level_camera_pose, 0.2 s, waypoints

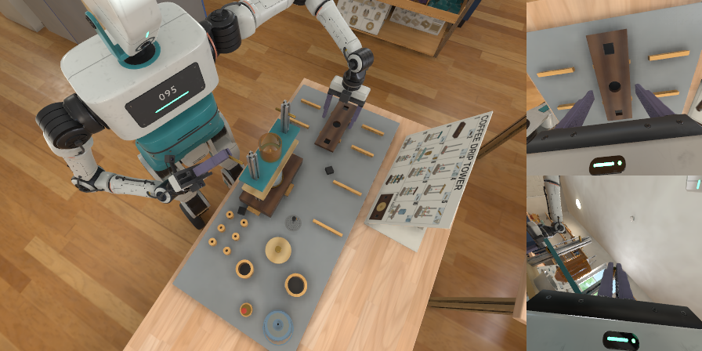R -134 643 349, 80 -58 18, -38 -71 -60, 7. L 250 897 631, -9 99 -15, 87 0 -50, 98. Base. Camera 970, -4 91 40, 100 5 0
R467661337580442518462429440007 L563724408491599485587500450098 B500500500

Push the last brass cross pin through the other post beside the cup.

R468659339580443519464430439000 L563724408492599485587500450098
